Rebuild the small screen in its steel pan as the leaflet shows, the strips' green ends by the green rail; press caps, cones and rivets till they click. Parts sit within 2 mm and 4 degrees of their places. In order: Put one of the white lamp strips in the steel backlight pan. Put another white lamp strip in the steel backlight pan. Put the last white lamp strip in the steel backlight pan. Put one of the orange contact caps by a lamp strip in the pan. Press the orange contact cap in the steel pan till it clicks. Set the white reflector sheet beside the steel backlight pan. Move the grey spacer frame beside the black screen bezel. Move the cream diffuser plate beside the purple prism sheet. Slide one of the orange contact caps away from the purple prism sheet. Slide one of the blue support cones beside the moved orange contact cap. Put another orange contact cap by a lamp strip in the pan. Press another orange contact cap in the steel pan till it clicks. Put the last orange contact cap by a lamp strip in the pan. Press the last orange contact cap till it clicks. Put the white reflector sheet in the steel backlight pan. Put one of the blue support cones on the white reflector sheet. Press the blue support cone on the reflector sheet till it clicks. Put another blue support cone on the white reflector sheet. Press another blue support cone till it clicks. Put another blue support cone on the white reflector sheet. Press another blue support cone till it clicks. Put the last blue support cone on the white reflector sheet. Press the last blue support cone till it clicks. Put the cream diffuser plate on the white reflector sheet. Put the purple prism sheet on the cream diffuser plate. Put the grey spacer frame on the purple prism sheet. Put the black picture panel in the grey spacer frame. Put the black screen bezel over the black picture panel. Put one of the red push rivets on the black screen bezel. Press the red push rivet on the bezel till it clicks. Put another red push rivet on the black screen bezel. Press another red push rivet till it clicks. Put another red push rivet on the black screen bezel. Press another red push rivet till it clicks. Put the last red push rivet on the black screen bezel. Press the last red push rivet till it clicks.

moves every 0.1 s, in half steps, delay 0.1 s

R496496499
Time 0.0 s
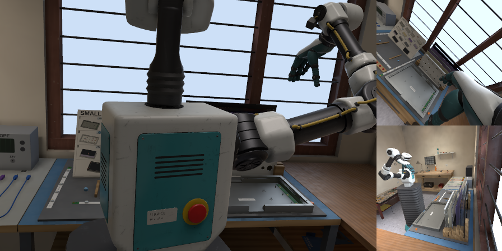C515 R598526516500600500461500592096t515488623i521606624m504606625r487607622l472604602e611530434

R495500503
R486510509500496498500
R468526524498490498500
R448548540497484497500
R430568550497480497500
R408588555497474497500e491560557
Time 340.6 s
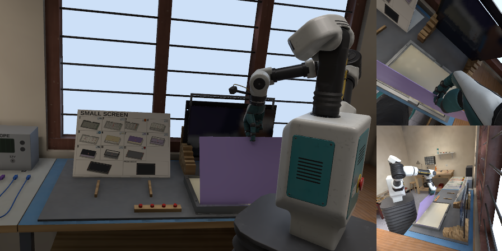C515 R573590555513586451491550586000t515540624i524551625m506552624r490543556l478542551e644513544

R501504506
hold
hold
hold
R498498498
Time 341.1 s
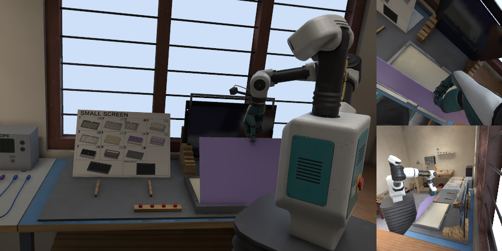C515 R573591556512586451490550586000t515540624i523551626m506552625r490543556l478542551e646516545

hold
hold
R498488498
R498478498
R498468498
R498466498
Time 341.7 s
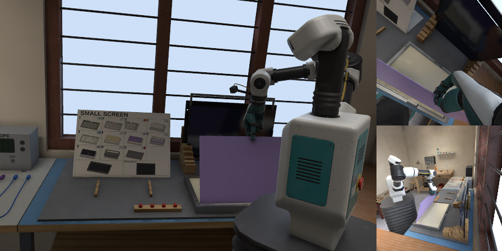C515 R573589556512586451490550586000t515540624i523551626m506552625r490543556l478542551e646516545

R499468496
R499472496
R501482494500498502500
R502490492499498504500
R502496490499498506500
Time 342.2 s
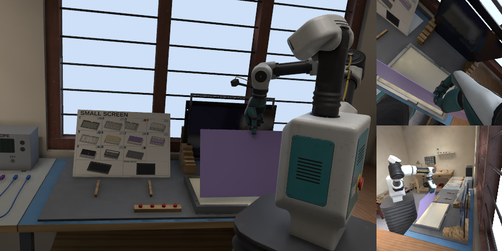C515 R573583556512587451490550586000t515540624i523551626m506552625r490543556l478542551e647513542

R500498490499498506500
R500498490499496504500
R500496492499498504500
hold
hold
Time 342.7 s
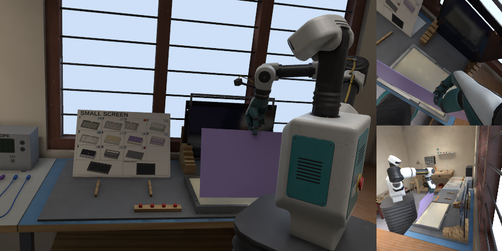C515 R573583554508587451485550585000t515540624i523551626m506552625r490543556l478542551e651518543

hold
hold
hold
hold
hold
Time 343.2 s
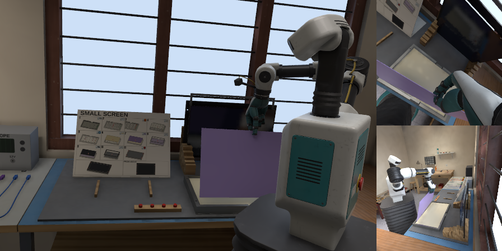C515 R573583554508587451485550585000t515540624i523551626m506552625r490543556l478542551e651518543

R496500499501500496500
R494504499502502492500
R492506500503502488500
R490508500503502488500
R492512500502502490500
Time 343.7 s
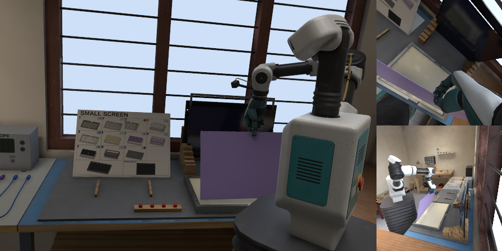C515 R573585555513587452489550586000t515540624i523551626m506552625r490543556l478542551e647513542

R494514499
R494512499
R493508496500500502500
R493506494499502504500
R495504495
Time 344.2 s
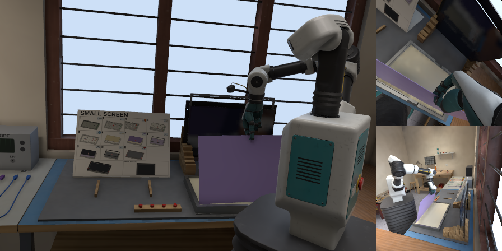C515 R571588555515586452491550586000t515540624i523551626m506552625r490543556l478542551e641509542

R500502498499502504500
R504506499499502506500
R506508499499502506500
R505508503499502506500
R505508507t503513495i499493497m500497499
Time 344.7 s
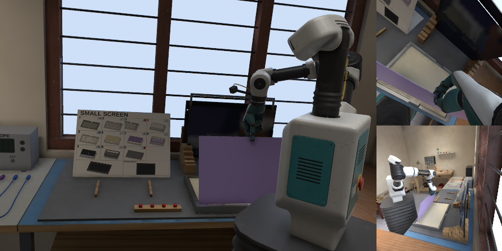C515 R572590555510586451491550586000t515540624i523551626m506552624r490543556l478542551e645515544

R502506511
R501504506
hold
hold
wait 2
R497506514494500501500
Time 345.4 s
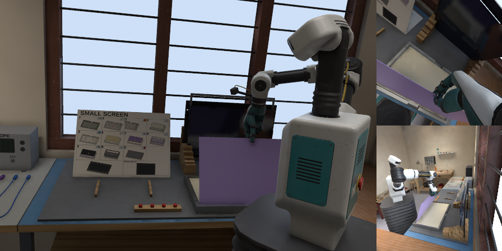C515 R573592557509586451490550586000t515540624i524551626m507553625r490543556l478542551e647519546

R495518532488498499500
R491534551482498498500
R488546563482498498500
R486560571480498500500
R486568573480498500500
